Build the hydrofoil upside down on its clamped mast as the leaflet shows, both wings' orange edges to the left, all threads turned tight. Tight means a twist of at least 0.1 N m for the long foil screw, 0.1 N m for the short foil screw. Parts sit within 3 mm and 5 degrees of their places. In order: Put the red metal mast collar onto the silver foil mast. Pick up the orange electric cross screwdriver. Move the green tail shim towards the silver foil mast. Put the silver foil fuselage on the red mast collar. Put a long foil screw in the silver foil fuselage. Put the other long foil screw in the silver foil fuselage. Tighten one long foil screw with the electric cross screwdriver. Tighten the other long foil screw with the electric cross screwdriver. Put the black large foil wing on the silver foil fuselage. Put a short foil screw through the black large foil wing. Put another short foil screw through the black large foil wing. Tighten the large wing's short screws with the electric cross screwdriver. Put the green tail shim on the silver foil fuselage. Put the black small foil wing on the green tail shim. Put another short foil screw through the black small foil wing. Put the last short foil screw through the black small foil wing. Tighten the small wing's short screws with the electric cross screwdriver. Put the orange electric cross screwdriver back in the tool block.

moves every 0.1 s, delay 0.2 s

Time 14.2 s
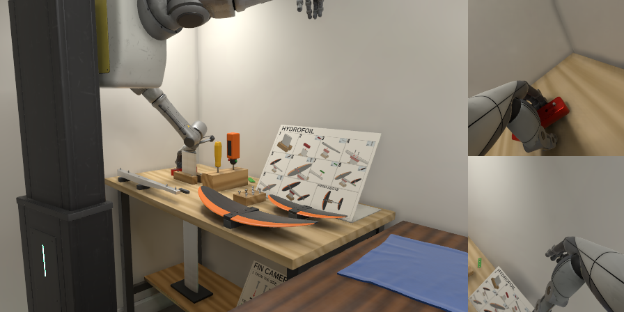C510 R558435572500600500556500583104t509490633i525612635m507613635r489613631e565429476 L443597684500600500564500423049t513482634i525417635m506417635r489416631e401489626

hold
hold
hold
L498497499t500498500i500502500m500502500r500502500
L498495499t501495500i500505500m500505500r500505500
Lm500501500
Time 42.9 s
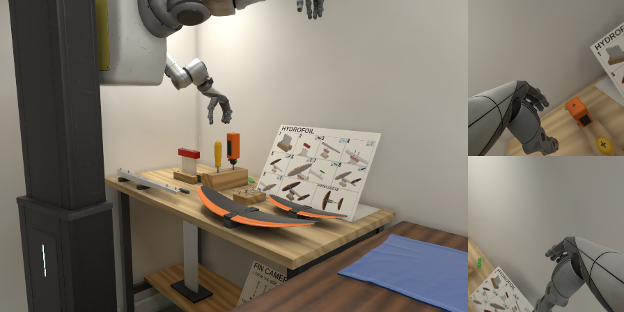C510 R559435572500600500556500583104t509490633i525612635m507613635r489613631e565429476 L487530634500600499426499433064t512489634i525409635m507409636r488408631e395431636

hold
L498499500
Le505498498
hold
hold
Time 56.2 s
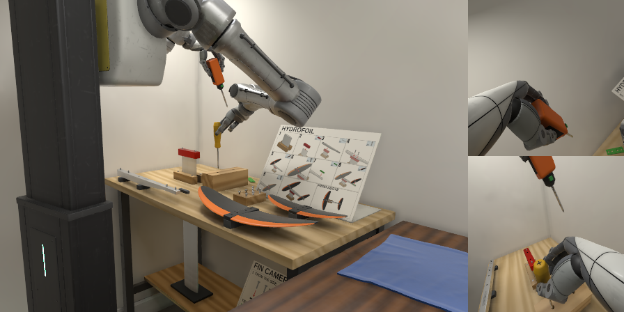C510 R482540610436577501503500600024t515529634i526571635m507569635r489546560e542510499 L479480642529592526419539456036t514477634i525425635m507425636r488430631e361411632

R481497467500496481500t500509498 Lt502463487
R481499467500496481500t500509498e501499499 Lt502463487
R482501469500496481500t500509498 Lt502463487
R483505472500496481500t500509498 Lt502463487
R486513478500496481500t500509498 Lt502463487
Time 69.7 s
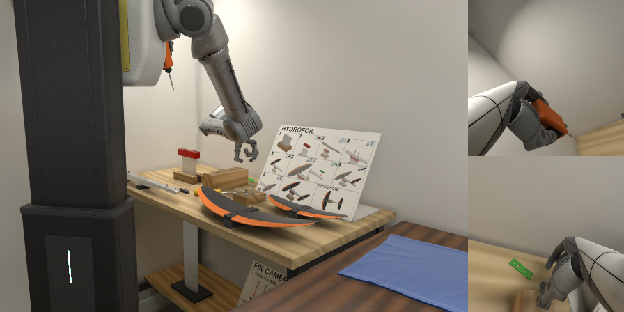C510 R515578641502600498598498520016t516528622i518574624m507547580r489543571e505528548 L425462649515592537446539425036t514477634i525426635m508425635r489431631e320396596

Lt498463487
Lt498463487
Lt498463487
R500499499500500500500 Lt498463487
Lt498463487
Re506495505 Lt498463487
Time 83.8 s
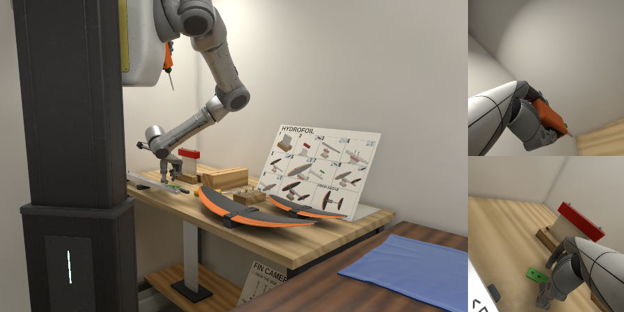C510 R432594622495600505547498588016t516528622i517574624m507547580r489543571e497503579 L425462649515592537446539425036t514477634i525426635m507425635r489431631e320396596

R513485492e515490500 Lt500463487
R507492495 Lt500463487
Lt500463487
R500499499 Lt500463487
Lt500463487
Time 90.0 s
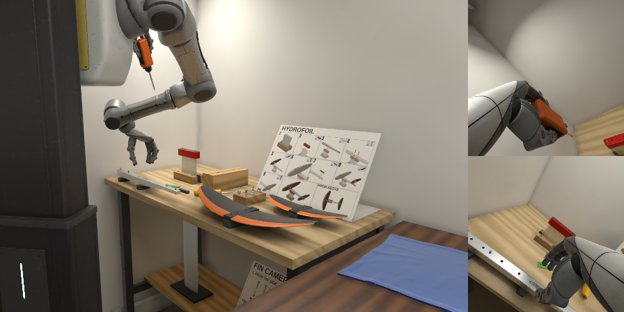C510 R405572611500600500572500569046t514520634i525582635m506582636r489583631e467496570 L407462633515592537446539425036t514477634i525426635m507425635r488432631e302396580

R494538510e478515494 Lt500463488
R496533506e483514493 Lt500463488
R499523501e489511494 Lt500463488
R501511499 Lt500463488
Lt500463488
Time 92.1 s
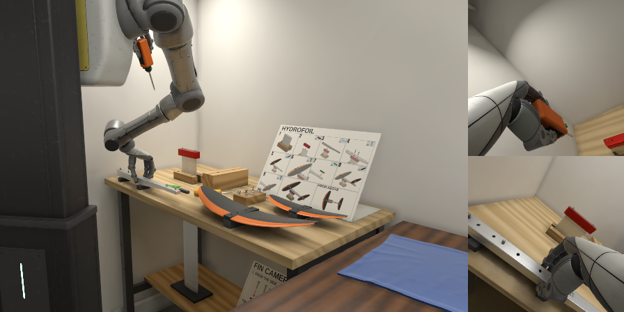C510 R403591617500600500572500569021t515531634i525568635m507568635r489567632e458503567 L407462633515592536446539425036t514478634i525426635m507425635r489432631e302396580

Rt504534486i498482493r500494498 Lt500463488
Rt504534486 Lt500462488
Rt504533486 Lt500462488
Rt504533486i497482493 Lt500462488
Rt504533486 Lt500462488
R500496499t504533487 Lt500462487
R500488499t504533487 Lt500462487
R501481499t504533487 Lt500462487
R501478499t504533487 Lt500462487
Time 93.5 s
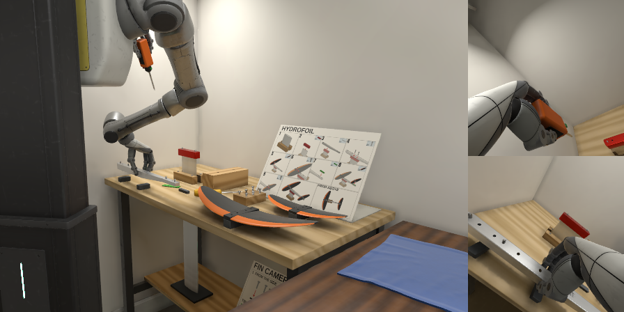C510 R403583617500600500572500569020t515532634i525568635m507568635r489567632e461500569 L407462633515592537446539425036t514478634i525426635m507425635r489432631e302396580

R501493499t503533487 Lt501462487
R503484500t503533487e504491505 Lt501462487
R507473501t503533487e511485507 Lt501462487
R514465503t503533487m499491496e519481508 Lt501462487
R521459504t503533487e526478508 Lt501462487
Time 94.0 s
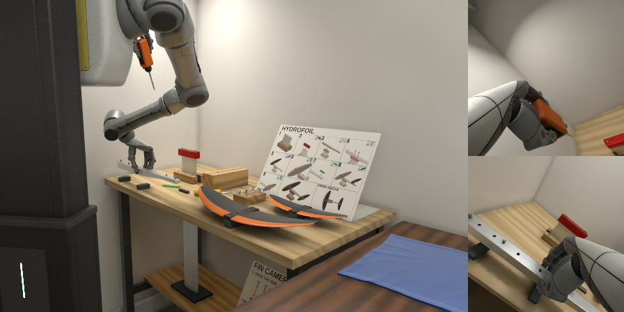C510 R404578617500600500572500569020t515532634i525568635m507568635r489567632e463497570 L407462634515592536446539425036t514478634i525426635m507425635r489432631e302396580

R526454505t503533487e530473508 Lt501462487
R528449506t503533487e531470507 Lt501462487
R529448507t503533487e531469505 Lt501462487
R533453508t503533487e532471502 Lt501462487
R541466510t503533487e536475497 Lt501462487
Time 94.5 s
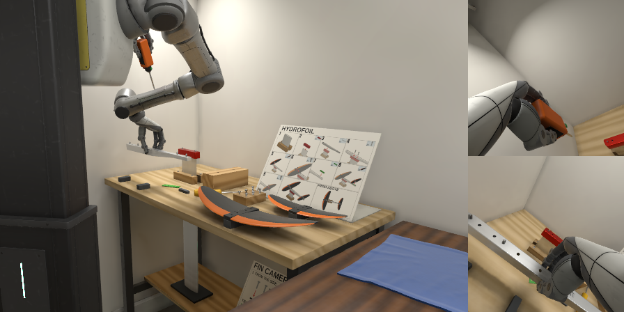C510 R416556621500600500572500569020t515532634i525568635m506568635r489567632e479484573 L407462634515592536446539425036t514478634i525426635m507425635r489432631e302396580

R549480512t503533487e538480492 Lt501462487
R555490514t503533487e538484488 Lt501462487
R556494514t503533487e536486486 Lt501462487
R554496513t503533487e533488485 Lt501462487
R550496512t503533487e528490486 Lt501462487
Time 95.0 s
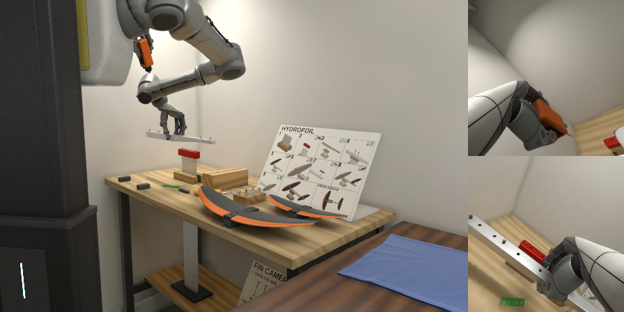C510 R440547628500600500572500569020t515532634i525568635m506568635r489567632e498475569 L407462634515592536446539425036t514478634i525426635m507425635r489432631e302396580

R543496510t503533487e524490487 Lt501462487
R536496508t503533487e518491490 Lt501462487
R526496506t503533487e511495493 Lt501462487
R517497504t503533487e506497496 Lt501462487
R508497501t503533487r500494498e502499499 Lt501462487
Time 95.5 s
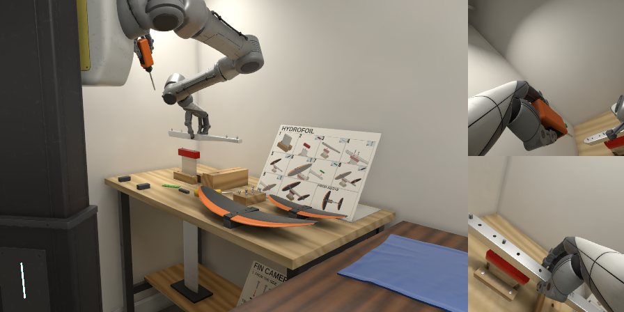C510 R461547634500600500572500569020t515532634i525568635m506568635r489567632e510470562 L407462633515592537446539425036t514478634i525426635m507425635r489432631e302396580

Rt503533487e499500501 Lt501462487
Rt503533487 Lt501462487
Rt502533487 Lt501462487
Rt502533487 Lt501462487r500502500
Rt502533487 Lt501462487
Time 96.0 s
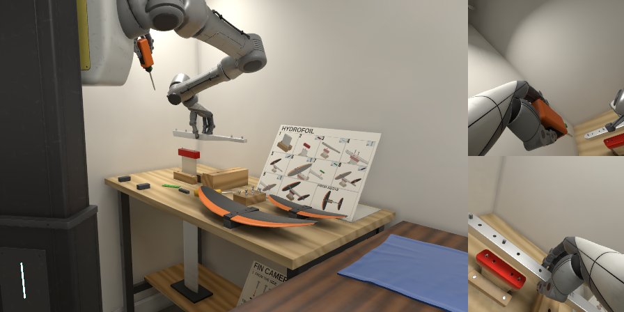C510 R463547634500600500572500569020t515532634i525568635m506568635r489567632e511470562 L407462633515592537446539425036t514478634i525426635m507425635r489432631e302396580

Rt502533487 Lt501462487
Rt502533487r500493497 Lt501462487r500501500
Rt502533487 Lt501462487
Rt502533487 Lt501462487
R498496498t502533487r501495498 Lt501462487
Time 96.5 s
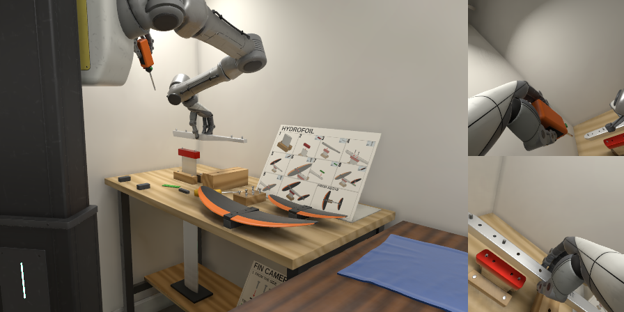C510 R463547634500600500572500569020t515532634i525568635m506568635r488567631e511470562 L407462633515592536446538425036t514478634i525426635m507425635r488432631e302396580

Rt502533487 Lt501462487
R498496498t502533487 Lt501462487
Rt502533487r500495498 Lt501462487
Rt502533487 Lt501462487
Rt502533487 Lt501462487
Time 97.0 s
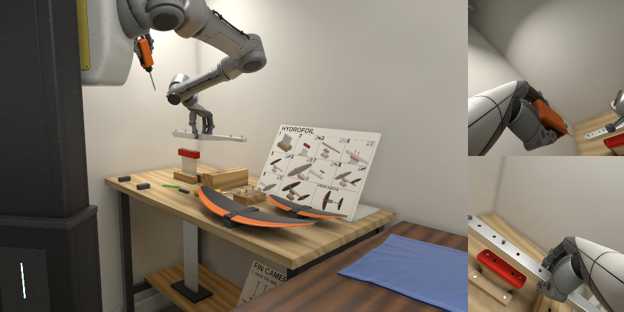C510 R463547634500600500572500569020t515532634i525568635m506568635r489567631e511470562 L407462633515592536446539425036t514478634i525426635m507425635r488432631e302396580

R495501503t502533487 Lt501462487
R490506508501500500500t502533487 Lt501462487
R485511513t502533487 Lt501462487
R483514515501499501500t502533487 Lt501462487
R486515512t502533487e480512510 Lt501462487
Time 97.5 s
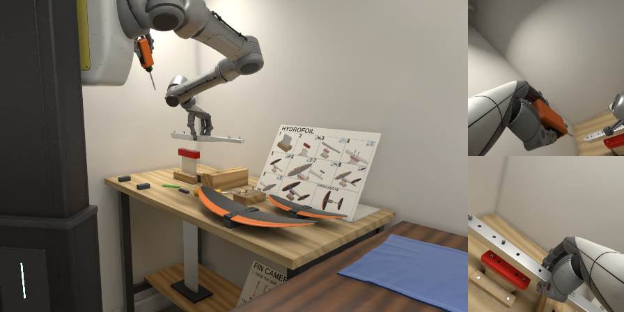C510 R461550636500600500572500569020t515532634i525568635m506568635r489567631e509471563 L407462633515592537446539425036t514478634i525426635m507425635r488432631e302396580

R492514505501500500500t502533487e486510506 Lt501462487
R497507500t502533487e492507503 Lt501462487
Rt502533487e497502501 Lt501462487m499514495
R500496499t502533487 Lt501462487
Rt502533487 Lt501462487
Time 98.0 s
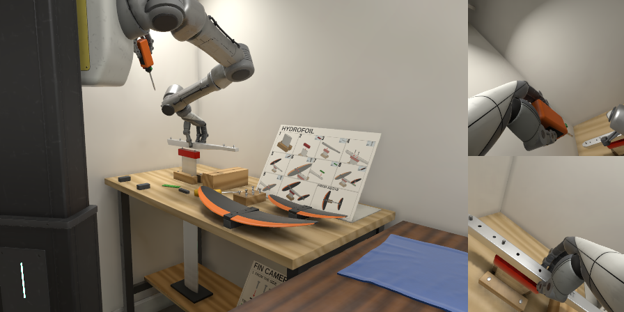C510 R456557641500600501572500569020t515532634i525568635m506568635r489567631e501477566 L407462633515592536446539425036t514478634i525426635m507425635r488432631e302396580

R499497499t502533487 Lt501462487r501501499
Rt502533487 Lt501462487
Rt501533487 Lt501462487r501502499
R500498498501500500500t501533487 Lt501462487r500503499
R500499498t501533487 Lt501462487
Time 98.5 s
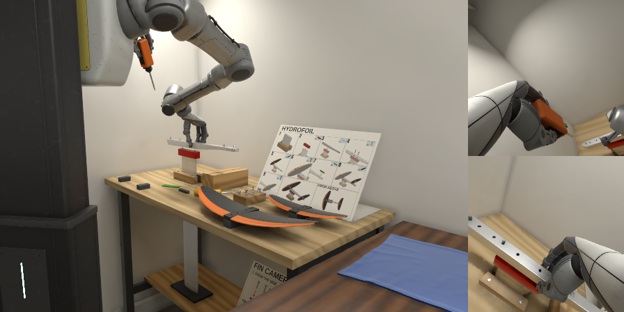C510 R456557641499600501572500569020t515532634i525568635m506568635r489567631e501477566 L407462634515592536446538425036t514477634i525426635m507425635r489432631e302396580

R500501498t501533487 Lt501462487
R499501499t501533487 Lt501462487
R499502498t501533487 Lt501462487
R500502498t501533487 Lt501462487
R500502498t501533487 Lt501462487
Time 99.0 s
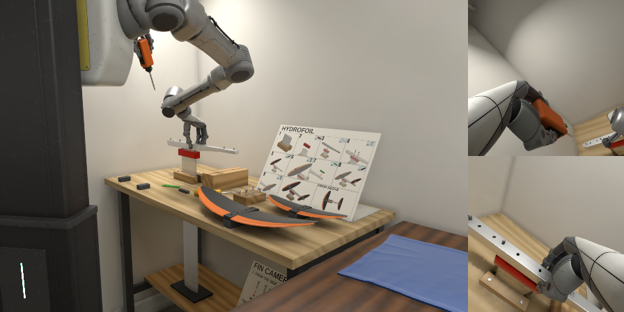C510 R456559641499600502572499569020t515532634i525568635m506568635r489567631e501478566 L407462633515592536446539425036t514478634i525426635m507425635r489432631e302396580

R500504498t501533487 Lt501462487
R500496499t501533487m500492497 Lt501462487
Rt501533487r500496499 Lt501462487
R500497499t501533487 Lt501462487
Rt501533487 Lt501462487
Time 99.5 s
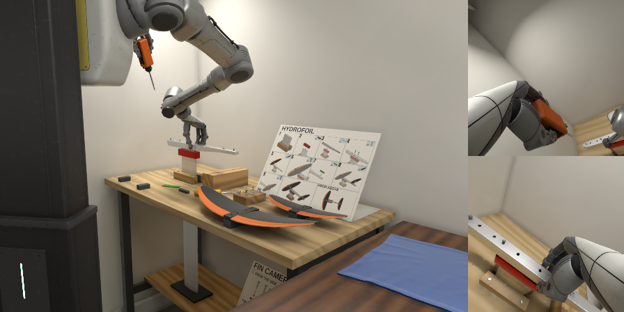C510 R456559641500600501572499569020t515531634i525568635m506568635r489567631e501479566 L407462633515592536446539425036t514478634i525426635m507425635r489432631e302396580

Rt501533487r500495498 Lt501462487
Rt501532487 Lt501462487
R499494498t501532487 Lt501462487
R499490498t501532487 Lt501462487
R499489499t501533487 Lt501462487
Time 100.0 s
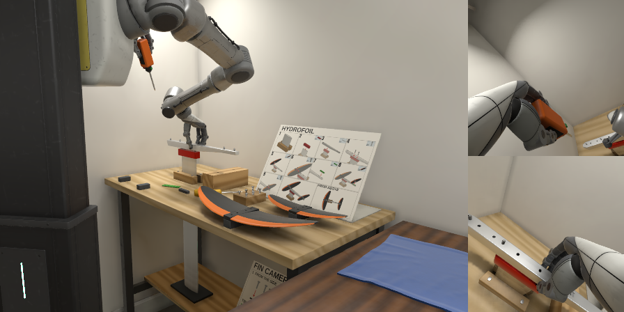C510 R456559641499600501572499569020t515532634i525568635m507568635r489567631e501479566 L407462633515592537446539425036t514478634i525426635m507425635r489432631e302396580

Rt501533487 Lt501462487
Rt501533487 Lt501462487
R500496498t501532487 Lt501462487
Rt501532487 Lt501462487
Rt501533487 Lt501462487
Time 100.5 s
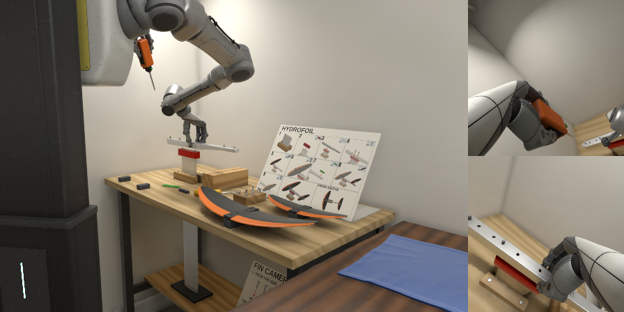C510 R455557641499600501572499569020t515532634i525568635m507568635r489567631e501478566 L407462633515592536446539425036t514478634i525426635m507425635r489432631e302396580

Rt501533487 Lt501462487
Rt501532487 Lt501462487r501502500
Rt501532487 Lt501462487
Rt501532487 Lt501462487
R500497499t501532487 Lt501462487r500501500
Rt501532487 Lt501462487
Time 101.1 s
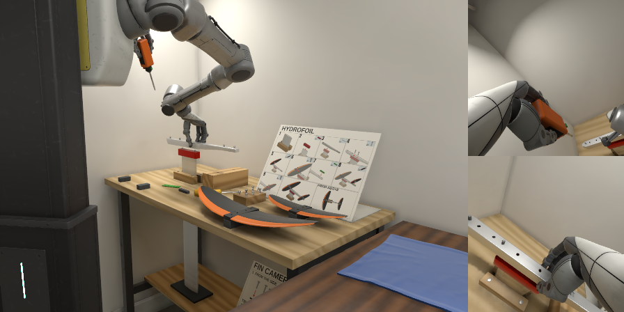C510 R456557641499600501572499569020t515531634i525568635m507568635r489567631e501478566 L407462633515592536446539425036t514478634i525426635m507425635r489432631e302396580

Rt501532487 Lt501462487
R500496498t501532487 Lt501462487r501500500
Rt501532487 Lt501462487
R500497498500501499500t501532487 Lt501462487
R499499498t501532487 Lt501462487r500501499
R499500498500501499500t501532487 Lt501462487
R500501499t501532487 Lt501462487r500502499
R500502499t501532487 Lt501462487r501503499
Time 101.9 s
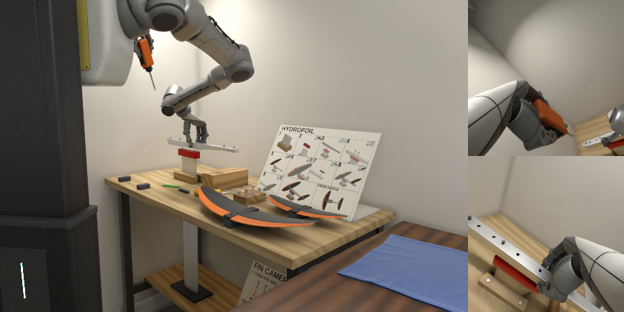C510 R456558641500600501573499569020t515531634i525568635m507568635r489567631e501478566 L407462633515592536446539425036t514477634i525426635m507425635r489431631e302396580

R500502498t501532487 Lt501462487
R500502498t501532487 Lt501462487
R500502498t500532487m500491496 Lt501462487
R499501498t500532487 Lt501462487
Rt500532487 Lt501462487
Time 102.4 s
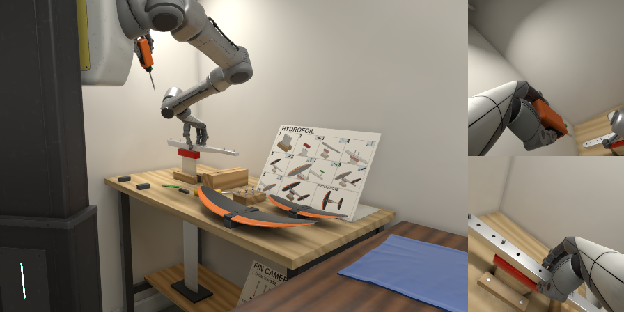C510 R456560641501600501573499568020t515532634i525568635m507568635r489567631e500480566 L407462633515592537446539425036t514477634i525426635m507425635r489432631e302396580

Rt500532487 Lt501462487r500502500
Rt500532487 Lt501462487
R499500499t500525492i498486496m499493498r500496499 Lt501462487
Rt500509498i499495499m500498499r500499500 Lt501462487r500501500
Rt500499500i500501500m501500500r500501500 Lt501462487
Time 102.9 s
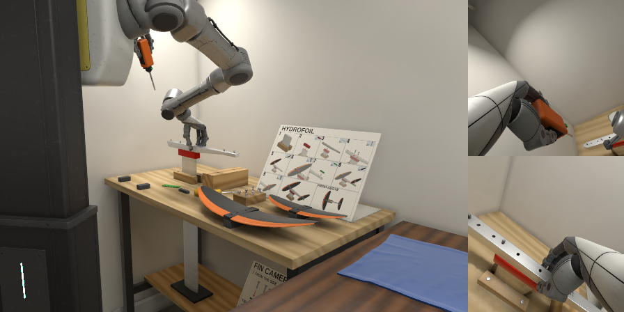C510 R456561641501600501573499568020t515532634i525568635m507568635r489567631e500480566 L407462633515592536446539425036t514477634i525426635m507425635r489432631e302396580

Rm500501500 Lt501462487r501500500
Rt500499500r500501500 Lt501462487
Ri500500499m500501500 Lt501462487
Rt500497500i500502500m500503500r500503500 Lt501462487r500501499
Rt499494500i500507500m500507500r500507500 Lt501462487
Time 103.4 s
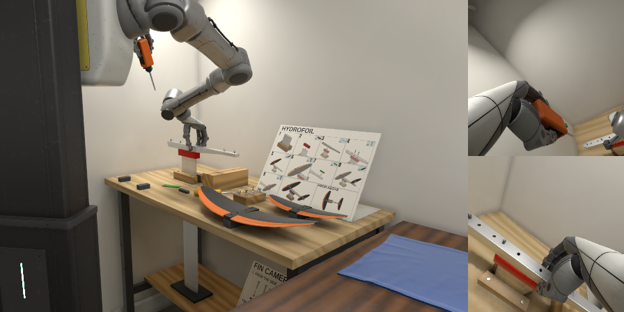C510 R456561641501600501573499568025t515529634i525570635m507570636r489570631e500480566 L407462633515592536446539425036t514477634i525426635m507425635r489431631e302396580

Rt499492500i500511500m500509500r500510500 Lt501462487r500502499
Rt499492500i500510500m500509500r500510500 Lt501462487
Rt499495500i500505500 Lt501462487
Lt501462487
Lt501462487
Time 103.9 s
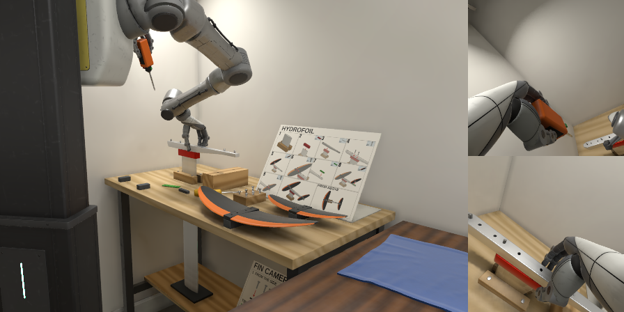C510 R456561641501600501573499568046t513520634i525582635m507582636r489582631e499480566 L407462633515592537446539425036t514477634i525426635m507425635r489432631e302396580

Rm499500500 Lt501462487
R500497498 Lt501462487
R501488498 Lt501462487
R502479497e505487502 Lt501462487
R506472492e512482499 Lt501462487
R511472487e517482495 Lt501462487
R512476485 Lt501462487
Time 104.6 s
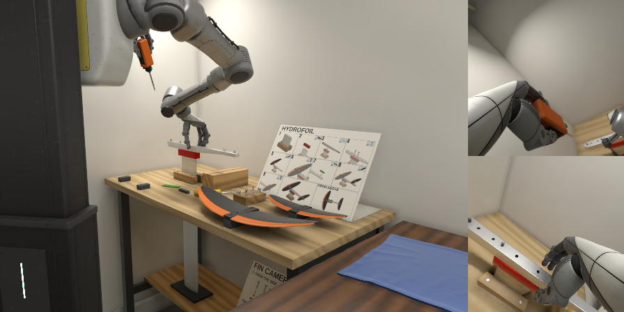C510 R456556640501600502573498568047t513519634i525582635m506582636r489583631e503476566 L407462633515592536446539425036t514477634i525426635m507425635r489432631e302396580

R510483487 Lt501462487
R506491492 Lt501462487
Lt501462487
Lt501462487
Lt501462487
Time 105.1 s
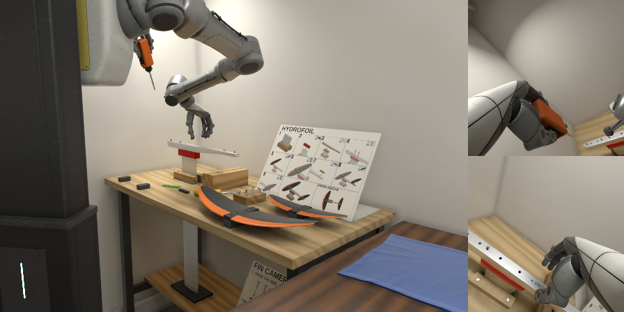C510 R461547635501600502573498568047t513519634i525582635m506582636r489583631e509471563 L407462633515592537446539425036t514477634i525426635m507425635r489432631e302396580

Lt501462487
Lt501462487
Lt501462487
Rt500497500i500504501m500502500r500499500 Lt501462487
Rt498489501i500511502m500509501r499487495 Lt501462487
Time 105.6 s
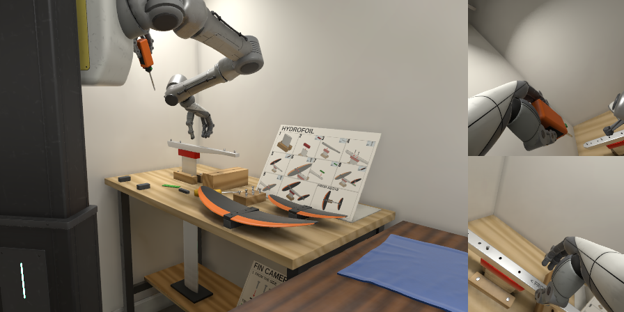C510 R461547635501600501573499568047t513519634i525582635m506582636r489583631e509471563 L407462633515592537446539425036t514477634i525426635m507425635r489432631e302396580

Rt496479501i501522501m501520501r499465473 Lt501462487
Rt496478499i501521499m501525500r500463452 Lt501462487
Rt498483497m500520498r500480455 Lt501462487
Ri500508498r501495474 Lt501462487
Ri500505499m500504499r501501489 Lt501462487
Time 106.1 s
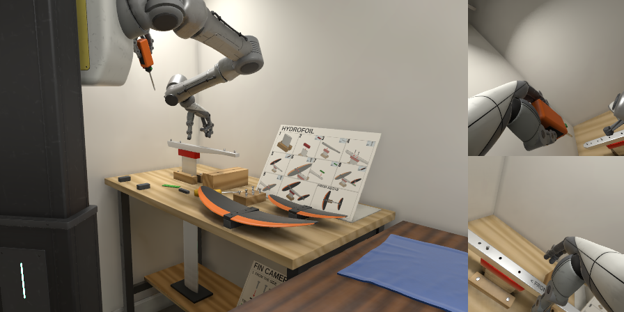C510 R461547635501600501573499568098t509494634i526607636m507609636r488543584e509471563 L407462633515592536446539425036t514477634i525426635m507425635r489432631e302396580

Rt500499500r501500494 Lt501462487
R501498498t501505501i500496500m500497500 Lt501462487
R507490492500498500500t501509501i500492500m500493500r500500498 Lt501462487
R514482484500495500500t502511500i500490500m500491500 Lt501462487
R527478472501491499500t502510500i500491500m500490500 Lt501462487
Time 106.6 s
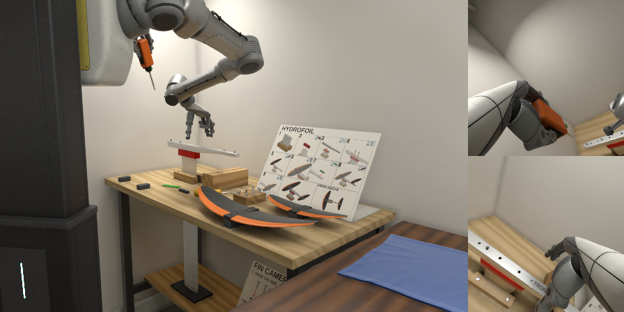C510 R461547635501600501573499569100t509493634i526608636m507611635r489543572e509471563 L407462633515592536446539425036t514477634i525426635m507425635r489432631e302396580

R537480462501489499500t502510500i500490500m500490500e544477463 Lt501462487
R544487454500488500500t502510500i500490500m500489500e547477453 Lt501462487
R547494451500487500500t502510500i500490500m500489500e545478446 Lt501462487
R548499450500487500500t502510500i500490500m500489500 Lt501462487
R548500451500487500500t502511500i500489500m500490500 Lt501462487
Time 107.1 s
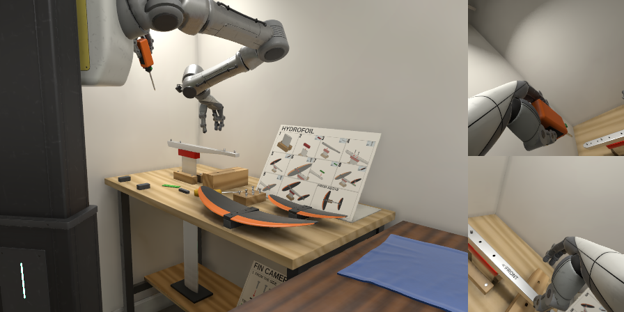C510 R480538616502600503558496582063t512512634i526591635m507592635r489543572e532460542 L407462633515592537446539425036t514477634i525426635m507425635r489432631e302396580

R548501451500488500500t502510500i500489500m500490500 Lt501462487
R547505451500487500500t501509500i500489500m500490500 Lt501462487
R543519455500487500500t501508500i500490500m500489500e517484445 Lt501462487
R538534461500487500500t501508500i500495500m500494500e510495459 Lt501462487
R532547468500487500500t500502500i500496500m500496500e505509472 Lt501462487e501500501
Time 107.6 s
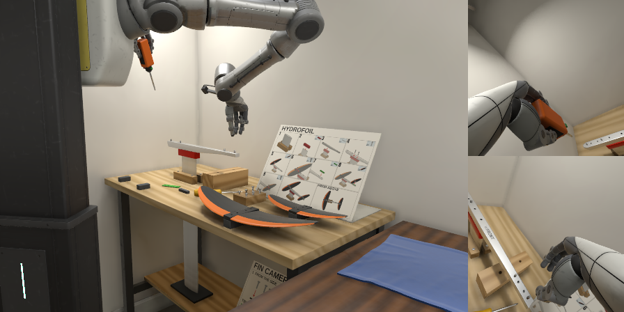C510 R504542593502600504537495593031t515527634i526573635m507575635r489543572e547450509 L407462633515592537446539425036t514477634i525426635m507425635r489432631e302397580

R527554473501487500500t500502500m500497500e502520481 Lt501462487
R523555476501488500500t500502500m500498500 Lt501462487
R520551477501489500500t501513497i499493498m500494498r500500497 Lt501462487
R515541481500492500500t500501500i499500500m500499500r500501500 Lt501462487
R511528486500494500500t500504499i499498499m500497499r500500499 Lt501462487
